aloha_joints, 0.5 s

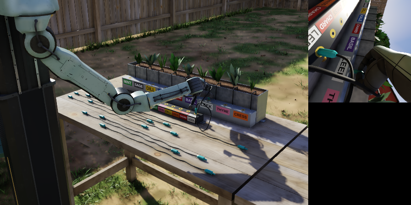R joints -61 40 60 58 -59 -130, 326 776 107, 25 82 -51, -93 35 9, 1, tips 22 40 129, 25 66 132, 8 54 76, -14 52 67. Torso joints 640. Base. Camera 1254 -639 760, -63 67 -38, 74 68 -3
[-1.065, 0.699, 1.047, 1.020, -1.035, -2.264, 0.00, 0.022, 0.040, 0.129, 0.025, 0.066, 0.132, 0.008, 0.054, 0.076, -0.014, 0.052, 0.067, 0.640, 0.000, 0.000, 0.000]

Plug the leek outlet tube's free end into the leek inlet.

[-1.065, 0.701, 1.027, 1.028, -1.026, -2.282, 0.00, 0.023, 0.049, 0.125, 0.027, 0.057, 0.127, 0.008, 0.053, 0.076, -0.014, 0.051, 0.068, 0.640, 0.000, 0.000, 0.000]
